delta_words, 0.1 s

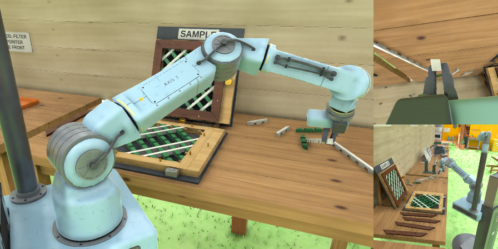R 419 363 800, 8 93 35, -97 -1 23, 11. Base. Camera 524, 0 37 93, 100 0 0

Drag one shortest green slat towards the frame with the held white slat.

R left 16 away 1 tipaway 0 close 11 B500500500
